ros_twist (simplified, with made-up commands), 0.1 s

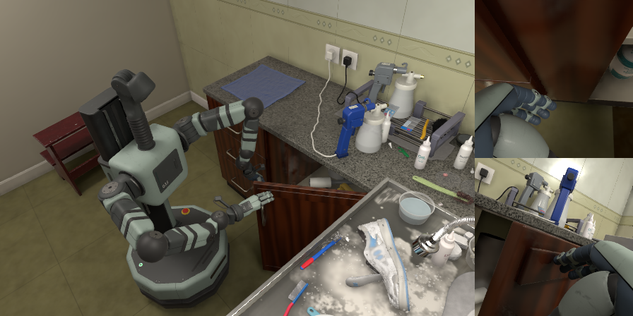R 465 113 688, 5 77 -64, 68 44 59, 81, tips 13 -10 103, 18 89 104, 3 90 105, -11 90 102. L 344 349 449, 56 -35 -76, 22 -81 54, 76, tips 13 5 105, 17 -83 105, 3 -83 105, -11 -85 102. Camera 940 -646 1713, -44 60 -66, 86 51 -11

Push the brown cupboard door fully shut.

right_twist: {linear: {x: -0.035, y: 0.240, z: -0.001}, angular: {x: -0.13, y: -0.22, z: 0.03}}
right_gripper: {position: 0.081}
right_thumb: {thumb_x: 0.000, thumb_y: 0.000, thumb_z: 0.000}
right_index: {index_x: 0.000, index_y: 0.000, index_z: 0.000}
right_middle: {middle_x: 0.000, middle_y: 0.000, middle_z: 0.000}
right_ring: {ring_x: 0.000, ring_y: 0.000, ring_z: 0.000}
left_twist: {linear: {x: 0.000, y: 0.000, z: 0.000}, angular: {x: 0.00, y: 0.00, z: 0.00}}
left_gripper: {position: 0.076}
left_thumb: {thumb_x: 0.000, thumb_y: 0.000, thumb_z: 0.000}
left_index: {index_x: 0.000, index_y: 0.000, index_z: 0.000}
left_middle: {middle_x: 0.000, middle_y: 0.000, middle_z: 0.000}
left_ring: {ring_x: 0.000, ring_y: 0.000, ring_z: 0.000}
